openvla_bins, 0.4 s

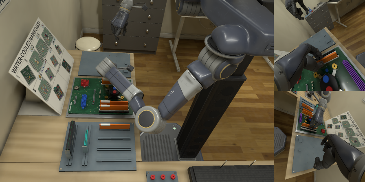R -91 -302 1203, -10 69 72, -44 61 -66, 32, tips 15 15 109, 16 80 109, 6 44 74, -10 40 66, -21 39 60. L -119 -61 1122, 1 61 80, 7 79 -60, 7, tips 15 -35 124, 25 -57 125, 6 -57 124, -10 -43 56, -22 -42 51. Base. Camera 825, 10 -69 -72

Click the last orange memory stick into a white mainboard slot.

128 128 128 128 128 128 85 128 128 128 128 128 128 128 128 128 128 128 128 128 128 128 129 120 119 128 128 128 33 128 129 129 127 127 129 128 127 129 128 130 133 128 130 132 128 128 128
